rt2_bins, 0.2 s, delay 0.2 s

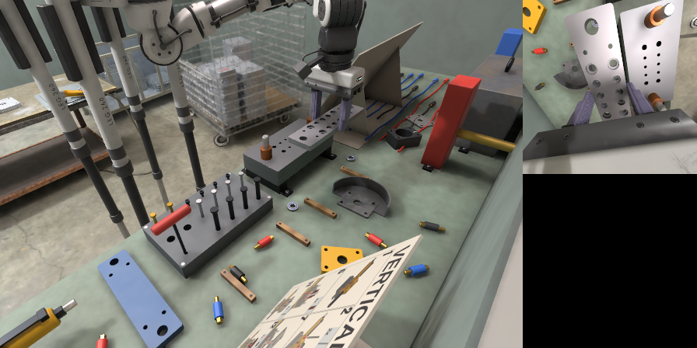R 731 -17 1023, 0 0 -100, -97 25 0, 58. Base. Camera 897 -599 1343, -41 67 -62, 87 48 -5

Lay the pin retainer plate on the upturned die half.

0 128 128 128 128 128 128 152 108 127 128
